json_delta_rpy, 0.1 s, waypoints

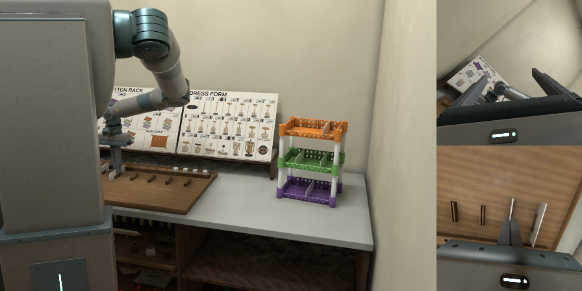R 653 -118 33, 0 0 -100, 49 87 0, 2. L 524 69 347, 75 -56 37, -57 -25 78, 128. Base. Camera -1023 -166 624, 93 -22 -28, -23 -97 0

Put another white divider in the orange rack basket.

{"right": {"position": {"x": 0.0, "y": 0.0, "z": 8.0}, "rotation": {"roll": 0.1, "pitch": -0.3, "yaw": -0.4}, "grip": 0.00}, "left": {"position": {"x": 0.2, "y": -0.4, "z": 0.1}, "rotation": {"roll": 0.2, "pitch": 0.2, "yaw": -0.1}}, "base": {"forward": -0.1, "left": 0.2, "turn_left": 0.0}}
